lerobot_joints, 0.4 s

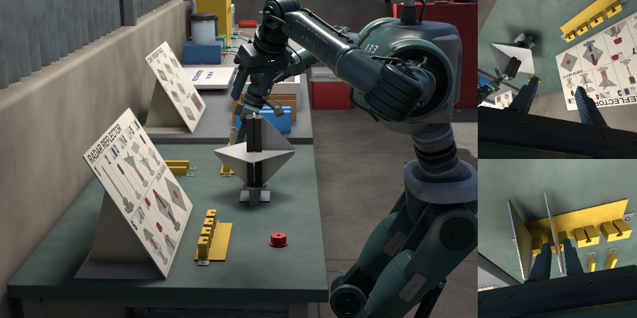R joints 85 72 -102 110 -113 59 -135, 474 -345 68, 36 1 -93, -1 100 0, 21. L joints 115 78 -84 120 112 -80 -3, 400 255 344, 35 -41 -84, 76 65 0, 60. Torso joints 384. Base. Camera 296 1805 664, 8 -95 -29, -100 -8 -2
{"right_j1.pos": 84.6, "right_j2.pos": 71.7, "right_j3.pos": -101.9, "right_j4.pos": 110.4, "right_j5.pos": -112.8, "right_j6.pos": 58.9, "right_j7.pos": -134.8, "right_grip.pos": 19, "left_j1.pos": 114.6, "left_j2.pos": 77.7, "left_j3.pos": -83.9, "left_j4.pos": 120.1, "left_j5.pos": 112.2, "left_j6.pos": -80.3, "left_j7.pos": -2.8, "left_grip.pos": 54, "t1.pos": 384.3, "forward.pos": 0.0, "left.pos": 0.0, "turn_left.pos": 0.0}

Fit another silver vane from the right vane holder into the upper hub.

{"right_j1.pos": 85.2, "right_j2.pos": 71.4, "right_j3.pos": -103.4, "right_j4.pos": 110.2, "right_j5.pos": -113.1, "right_j6.pos": 58.1, "right_j7.pos": -134.5, "right_grip.pos": 0, "left_j1.pos": 114.4, "left_j2.pos": 77.8, "left_j3.pos": -84.0, "left_j4.pos": 120.3, "left_j5.pos": 112.0, "left_j6.pos": -80.1, "left_j7.pos": -2.8, "left_grip.pos": 54, "t1.pos": 385.7, "forward.pos": 0.0, "left.pos": -0.1, "turn_left.pos": 0.0}
